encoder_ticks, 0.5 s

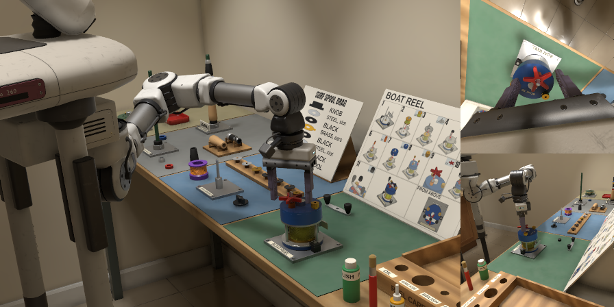R joints -37 103 81 119 74 91 71, 615 -171 132, -1 0 -100, -43 90 0, 72. Torso joints 595. Camera -443 -1269 744, 60 74 -31, 76 -65 -8
1629,3219,2974,3402,2893,3087,2861,72,595

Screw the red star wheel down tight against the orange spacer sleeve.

1617,3287,3011,3399,2850,3021,2155,72,594
